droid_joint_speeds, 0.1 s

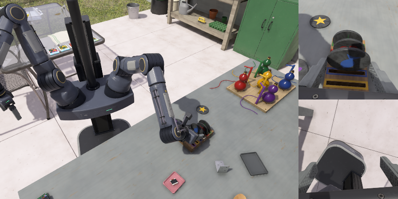R joints 16 -22 -28 129 -29 60 19, 171 -415 934, 0 0 -100, -77 -64 0, 110. L joints 0 57 -9 66 -64 87 -51, 542 426 881, -28 77 -57, 94 35 0, 74. Torso joints 455. Base. Camera 1042 9 1663, -69 24 -68, 33 94 0

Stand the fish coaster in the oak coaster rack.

[0.00, 0.00, 0.00, 0.00, 0.00, 0.00, 0.00, 0.00, 0.02, 0.08, -0.01, 0.02, 0.00, -0.06, 0.08, 0.41, 0.000, 0.000, 0.000, 0.00]
